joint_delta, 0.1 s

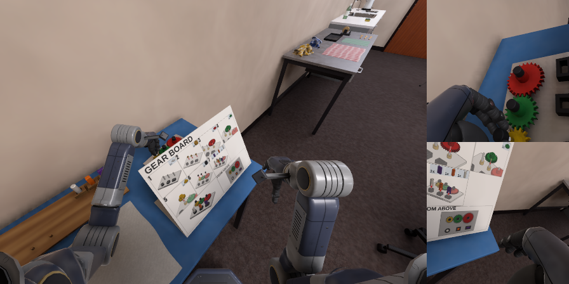R joints -9 17 6 135 -4 -115 0, 387 -182 1010, 0 0 -100, 100 0 0, 96, tips 15 -12 123, 21 106 124, 4 106 125, -13 107 122, -28 104 102. L joints 31 37 -34 86 15 -79 11, 592 262 923, 0 0 -100, -100 -9 0, 11, tips 14 -35 124, 24 -59 125, 6 -62 126, -10 -43 56, -22 -42 51. Torso joints 615. Base. Head 0 46. Camera 114 1 1477, 70 0 -72, 0 -100 0

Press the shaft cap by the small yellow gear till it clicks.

L500500500501500499500489t500490497i499504499m500507497r500500500l500500500 B500500500
